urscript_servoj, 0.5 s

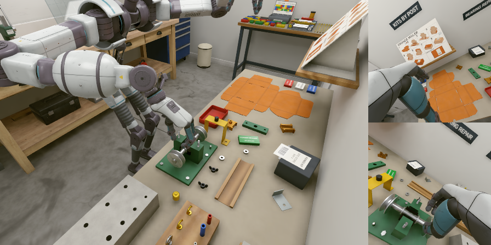R joints 106 89 -88 115 63 -56 44, 636 -521 143, 1 1 -100, 99 -15 1, 32, tips 22 32 153, 34 84 154, 9 84 155. L joints 110 43 -48 115 68 -111 57, 659 164 462, 0 0 -100, -100 0 0, 119, tips 22 14 152, 30 -130 154, 6 -130 154. Torso joints 480. Base. Camera 875 -1007 656, -32 71 -63, 91 42 0
servoj([1.8533, 1.5475, -1.5438, 2.0073, 1.0999, -0.9744, 0.7645]) # right
rq_move(187) # right
set_thumb([0.022, 0.032, 0.153]) # right
set_index([0.034, 0.084, 0.154]) # right
set_middle([0.009, 0.084, 0.155]) # right
servoj([1.9179, 0.7444, -0.8370, 1.9999, 1.1855, -1.9450, 0.9966]) # left
rq_move(0) # left
set_thumb([0.022, 0.014, 0.152]) # left
set_index([0.030, -0.130, 0.154]) # left
set_middle([0.006, -0.130, 0.154]) # left
set_torso([0.480])
set_base([0.000, 0.000, 0.0000])

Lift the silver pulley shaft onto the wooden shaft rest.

servoj([1.8443, 1.5477, -1.5478, 2.0070, 1.0909, -0.9651, 0.7660]) # right
rq_move(186) # right
set_index([0.034, 0.085, 0.155]) # right
set_middle([0.009, 0.085, 0.155]) # right
